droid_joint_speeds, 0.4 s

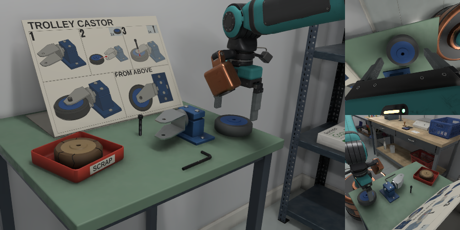R joints -10 -2 107 0 75 -105, 624 100 912, 0 0 -100, -90 -43 0, 110. Camera -197 516 1216, 90 -27 -34, -27 -96 4

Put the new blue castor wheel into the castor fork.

[0.00, 0.00, 0.02, 0.00, -0.03, 0.00, 0.00]
